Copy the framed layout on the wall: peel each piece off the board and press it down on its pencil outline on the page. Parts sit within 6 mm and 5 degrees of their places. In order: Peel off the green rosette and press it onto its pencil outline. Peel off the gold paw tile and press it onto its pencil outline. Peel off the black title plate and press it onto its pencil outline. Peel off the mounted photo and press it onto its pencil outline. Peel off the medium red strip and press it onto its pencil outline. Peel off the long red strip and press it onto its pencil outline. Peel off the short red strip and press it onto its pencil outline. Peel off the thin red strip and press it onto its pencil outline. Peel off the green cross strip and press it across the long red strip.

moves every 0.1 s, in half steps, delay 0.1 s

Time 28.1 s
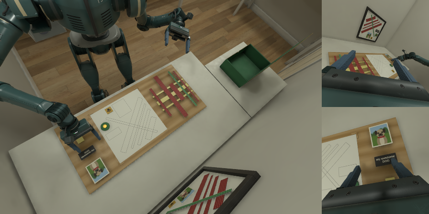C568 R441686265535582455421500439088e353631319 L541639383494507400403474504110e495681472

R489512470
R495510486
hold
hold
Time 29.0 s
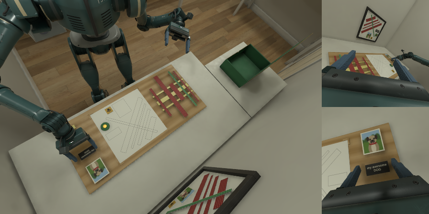C568 R438689257535581453420500440086e354632319 L541639383494507400403474504110e496682472

R500520500
R500510500
hold
hold
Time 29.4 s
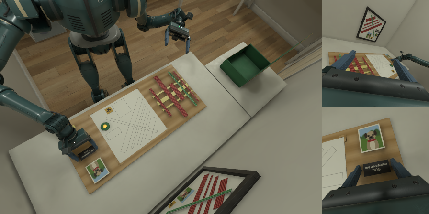C568 R438694257535581453420500440084e355634319 L541639383494507400403474504110e496682472

R500500500500500500497
hold
R500500500500500500497
hold
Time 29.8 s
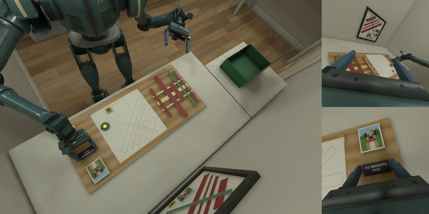C568 R438694257535581453420500440078e355634319 L541639383494507400403474504110e496682472

R500500500500500500497
hold
R500500500500500500497
hold
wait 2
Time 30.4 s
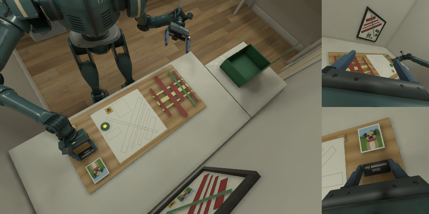C568 R438694257535581453420500440074e355634319 L541639383494507400403474504110e496682472

R500488500
R502476502
R513462513
R529460525
R552466544
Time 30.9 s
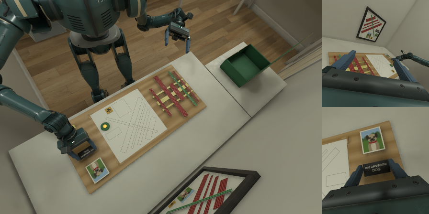C568 R439690258535581453420500440074e354633319 L541639383494507400403474504110e496682472

R572478559
R583494570e551504486
R581504568
R573514563
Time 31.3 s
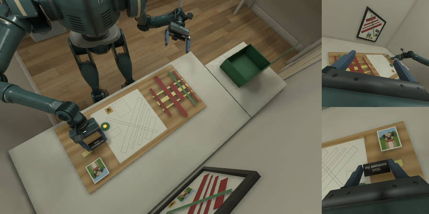C568 R453685270535581453420500440074e361632317 L541639383494507400403474504110e496682472

R560520553
R541524536
R523522521
R510514508
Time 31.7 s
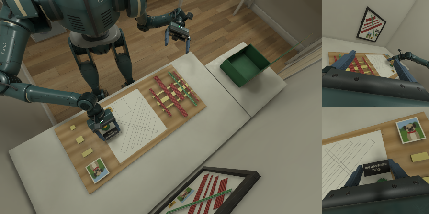C568 R465688281535581453420500440074e372636316 L541639383494507400403474504110e496682472

hold
hold
hold
hold
R500514498
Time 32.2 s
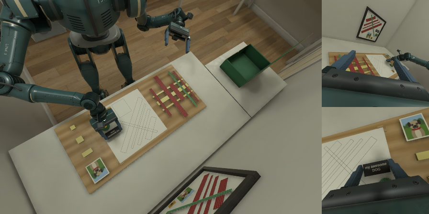C568 R467690282535581453420500440074e373637316 L541639383494507400403474504110e496682472

R500528498
R500524498
hold
hold
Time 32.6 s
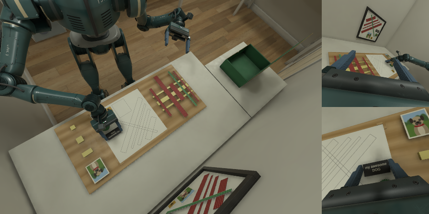C568 R467694281535581453420500440074e373639317 L541639383494507400403474504110e496682472

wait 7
R500506500
R500512500500500500508
hold
R500504500
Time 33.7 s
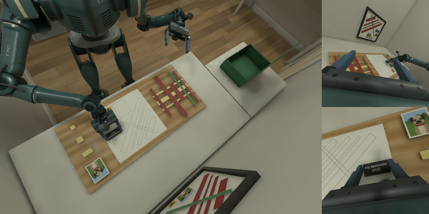C568 R467695282535581453420500440075e373640317 L541639383494507400403474504110e496682472

hold
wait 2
R500494500
R498486500500500500460
R500482498500500500460
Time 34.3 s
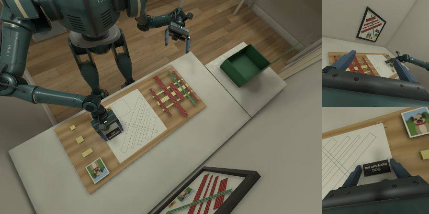C568 R467695282535581453420500440082e373640317 L541639383494507400403474504110e496682472

R500490498500500500461
R500500500
R500506500
R500510500
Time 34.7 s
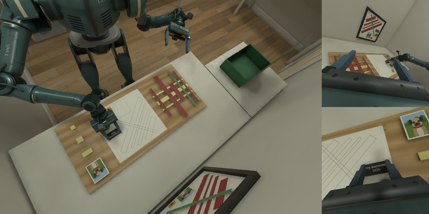C568 R467693281535581453420500440052e373639316 L541639383494507400403474504110e496682472

R500512500
R500512500
R500508500
hold
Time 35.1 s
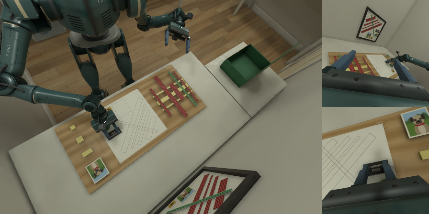C568 R466695281536581453420500440040e373640317 L541639383494507400403474504110e496682472

hold
hold
R500496500
R500484498502500502540
R497468484500500500540e498474492
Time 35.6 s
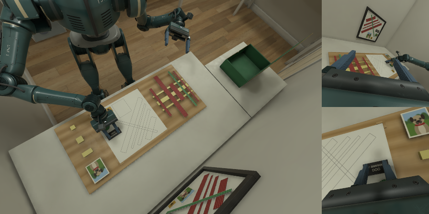C568 R466695281535581453420500440040e373640317 L541639383494507400403474504110e496682472

R489462466500500500540e492470492
R479466437500500500535
R474476417
R472482405
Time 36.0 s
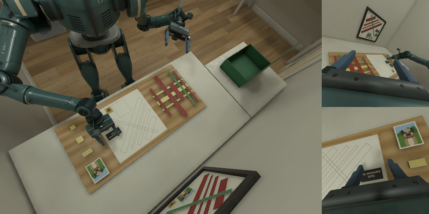C568 R464688272535581453420500440075e372635315 L541639383494507400403474504110e496682472

R472488407
R472494405
R472500409
R474506415
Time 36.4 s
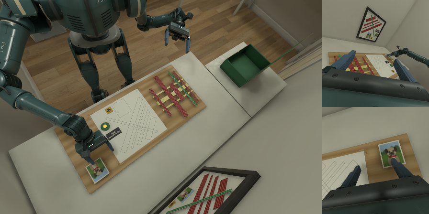C568 R458686252535581454420500439088e373632315 L541639383494507400403474504110e496682472

R479508429
R484512451
R491514470498500500500
R497510488
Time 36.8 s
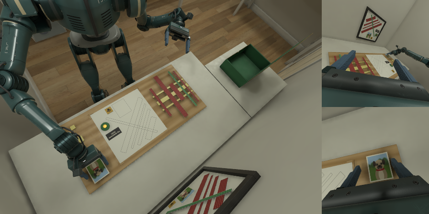C568 R454688238535581453420500439088e379633314 L541639383494507400403474504110e496682472

R498504496
R498500500500500500500
hold
hold
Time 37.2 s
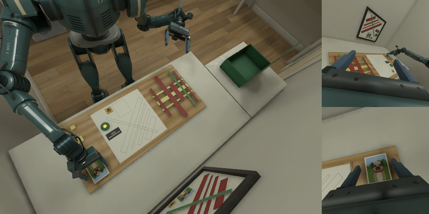C568 R454689237536581453421500439088e380633315 L541639383494507400403474504110e496682472

R498516498500500500497
R498530498
R498530498
R500518498
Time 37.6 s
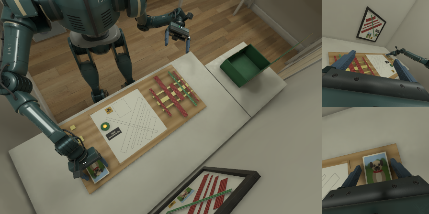C568 R453693237536581453421500439085e381635315 L541639383494507400403474504110e496682472

R500510500
hold
hold
R500500500500500500497
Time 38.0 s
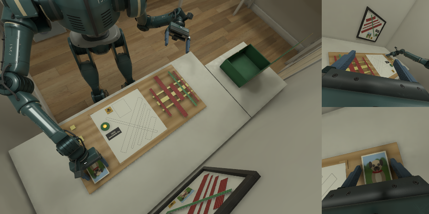C568 R453694237536581453421500439085e382636315 L541639383494507400403474504110e496682472

hold
R500500500500500500497
hold
R500500500500500500497
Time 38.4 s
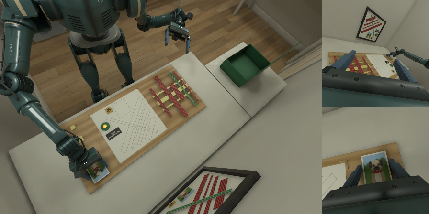C568 R453694237536581453421500439079e382636315 L541639383494507400403474504110e496682472

hold
R498500500500500500497
hold
hold
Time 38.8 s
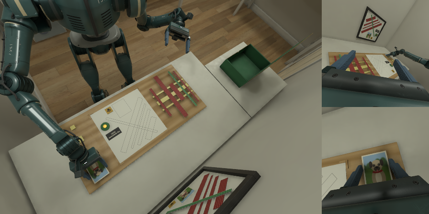C568 R453694237536581453421500439076e381636315 L541639383494507400403474504110e496682472

R502500500
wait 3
R500488500
R500476504
R505466520
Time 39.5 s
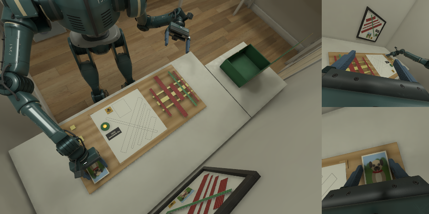C568 R453694237536581453421500439075e381636315 L541639383494507400403474504110e496682472

R510468540
R517472569
R522480591
R526488601
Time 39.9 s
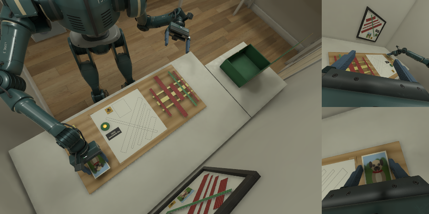C568 R455687245536581453421500439075e375633315 L541639383494507400403474504110e496682472

R526492603
R526498603e488498501
R528500605
R530500605
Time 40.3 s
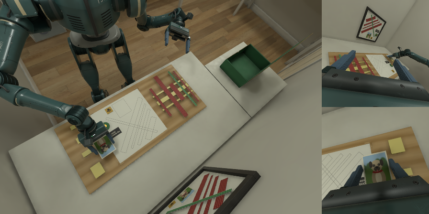C568 R460685267536581453421500439075e369633315 L541639383494507400403474504110e496682472

R528504605
R528504603
R528506603
R528508603
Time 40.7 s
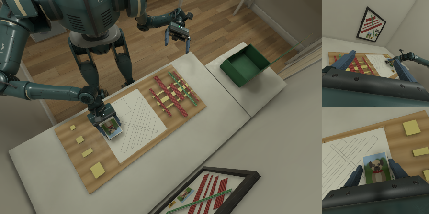C568 R466685289536581453421500439075e371635316 L541639383494507400403474504110e495681472

R526512601e542520504
R524516591e544518504
R521516575
R514518555
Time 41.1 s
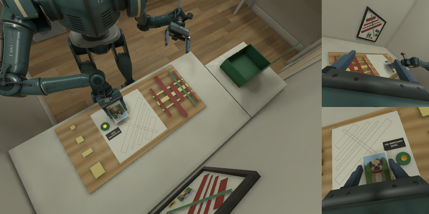C568 R471687310536581453421500439075e379640316 L541639383494507400403474504110e496682472

R509516532
R503510514
R502504504
hold
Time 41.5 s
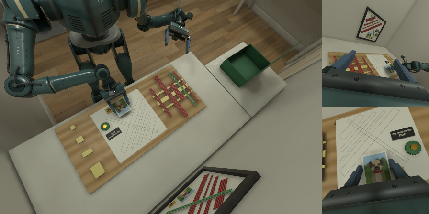C568 R473690318536581453421500439075e383643318 L541639383494507400403474504110e496682472

hold
hold
R500514500
R502526500
R502522502
